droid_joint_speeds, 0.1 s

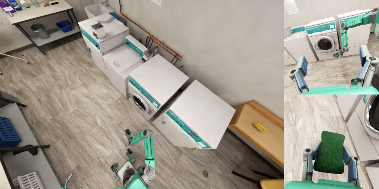R joints 73 47 46 107 -3 69 134, 478 -382 646, 72 -26 -64, -33 -94 0, 53. L joints 154 44 14 115 45 -57 59, 440 187 1181, 3 -99 -15, -100 -3 1, 116. Torso joints 292. Base. Camera 361 -340 2276, 25 -37 -90, -69 -72 11

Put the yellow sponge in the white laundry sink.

[0.00, 0.00, 0.00, 0.00, 0.00, 0.00, 0.00, 0.55, 0.01, 0.00, 0.00, 0.01, 0.00, 0.01, 0.00, 0.00, 0.000, 0.131, -0.001, -0.01]
